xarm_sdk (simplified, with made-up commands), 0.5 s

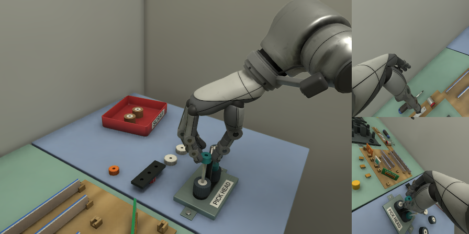R 502 -241 953, 1 1 -100, 80 59 2, 13, tips 16 36 134, 24 65 135, 7 66 136, -11 60 132. L 649 183 1101, 0 0 -100, -100 0 0, 104, tips 9 10 133, 25 -112 135, 6 -113 135, -11 -113 131. Base. Camera 302 77 1220, 58 -67 -48, -74 -67 5
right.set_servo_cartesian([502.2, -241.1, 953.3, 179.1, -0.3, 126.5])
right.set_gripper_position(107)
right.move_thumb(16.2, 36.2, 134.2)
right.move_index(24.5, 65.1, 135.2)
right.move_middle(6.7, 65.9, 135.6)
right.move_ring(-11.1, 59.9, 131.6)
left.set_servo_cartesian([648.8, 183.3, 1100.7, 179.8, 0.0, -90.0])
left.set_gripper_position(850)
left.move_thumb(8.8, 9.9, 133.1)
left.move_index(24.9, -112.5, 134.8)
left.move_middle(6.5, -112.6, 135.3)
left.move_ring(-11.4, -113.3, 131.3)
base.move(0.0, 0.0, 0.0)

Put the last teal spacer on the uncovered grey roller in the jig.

right.set_servo_cartesian([502.4, -240.6, 933.8, 179.1, -0.3, 126.5])
right.set_gripper_position(0)
right.move_thumb(16.0, 38.6, 133.3)
right.move_index(24.2, 63.0, 134.6)
right.move_middle(6.1, 65.5, 135.1)
left.set_servo_cartesian([648.6, 183.4, 1100.7, 179.8, 0.1, -90.0])
base.move(0.1, 0.0, 0.0)
